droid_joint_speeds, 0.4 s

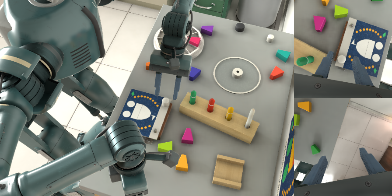R joints 116 74 -94 114 -76 103 9, 382 -344 962, 4 2 -100, 53 -85 1, 72. L joints 94 34 -93 123 91 -62 5, 353 -4 862, 4 -43 -90, -100 -10 0, 42. Torso joints 267. Base. Camera 537 -687 1830, -19 55 -82, 94 33 -1

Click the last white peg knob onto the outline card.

[0.00, 0.00, 0.00, 0.00, 0.00, 0.00, 0.00, 0.35, 0.22, 0.34, 0.10, -0.02, 0.20, -0.15, 0.14, 0.62, 0.000, 0.000, 0.000, 0.000]
